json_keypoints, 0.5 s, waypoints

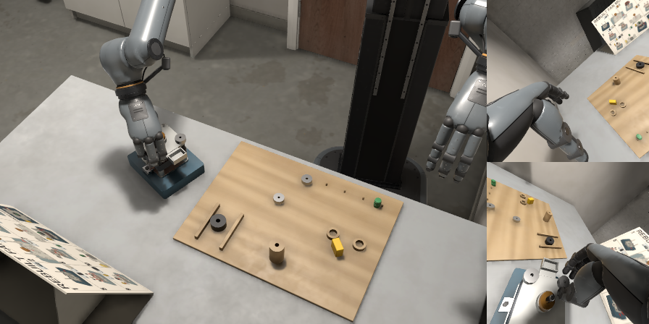R 472 -523 119, 0 0 -100, 86 52 0, 26, tips 17 25 123, 25 68 125, 6 68 125, -13 40 66. L 521 61 316, 0 0 -100, -93 36 0, 96, tips 17 13 122, 29 -106 123, 6 -107 125, -18 -107 121. Base. Camera 1204 -131 1038, -62 -16 -77, -21 98 -3
{"right": {"points": [472.5, -522.3, 239.2, 452.5, -534.6, 119.2, 492.0, -510.7, 119.1], "thumb": [16.9, 25.4, 123.5], "index": [25.4, 68.0, 124.6], "middle": [5.6, 68.2, 124.8], "ring": [-13.1, 40.3, 66.4]}, "left": {"points": [520.4, 61.0, 436.2, 466.7, 82.1, 316.1, 574.7, 39.8, 316.3], "thumb": [16.9, 12.6, 122.0], "index": [29.1, -106.0, 123.5], "middle": [5.6, -106.9, 124.6], "ring": [-18.0, -107.0, 121.0]}, "base": [0.0, 0.0, 0.000]}

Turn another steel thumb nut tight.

{"right": {"points": [473.7, -520.4, 237.2, 460.5, -533.0, 117.1, 487.1, -507.5, 117.2], "thumb": [16.9, 24.7, 123.9], "index": [25.0, 58.1, 124.7], "middle": [5.6, 56.4, 124.9], "ring": [-13.3, 40.1, 66.3]}, "left": {"points": [521.3, 61.6, 435.8, 467.5, 82.5, 315.6, 575.5, 40.3, 315.9]}}
